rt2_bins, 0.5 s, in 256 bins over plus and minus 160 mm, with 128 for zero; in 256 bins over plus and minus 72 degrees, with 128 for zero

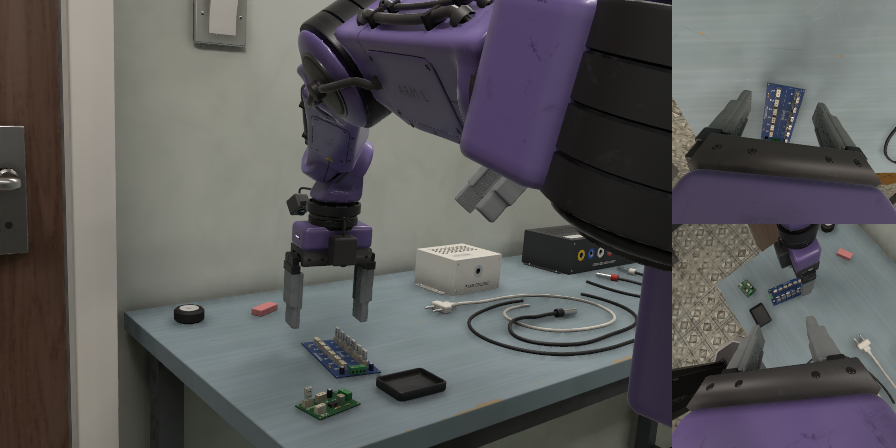R 510 -124 1006, 27 59 -76, 91 -42 0, 60. L 631 16 847, 4 -1 -100, -21 -98 0, 86. Camera -65 513 1125, 80 -58 -18, -58 -81 5

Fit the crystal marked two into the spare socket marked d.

0 128 128 128 128 128 128 92 90 143 181 116 100 129 21
